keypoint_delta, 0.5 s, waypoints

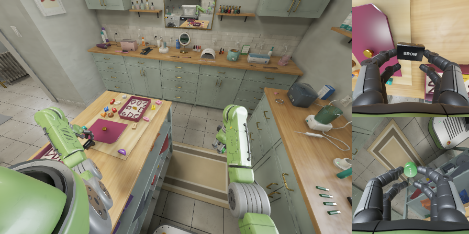R 250 635 395, 0 100 0, -79 0 -61, 25, tips 18 -20 146, 18 21 146, -18 14 145, -18 -14 145. L -533 650 434, 3 99 15, -37 15 -92, 53, tips 19 34 147, 18 -34 147, -18 -30 146, -18 30 146. Base. Head 15 45. Camera 737, 0 71 70, 100 0 0

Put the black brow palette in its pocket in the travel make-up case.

R500500500488500491511500509t500505498i500492498m500500500r500501500 L372502441518498529483494506t500494499i500509498m500503499r500497499 B500500500
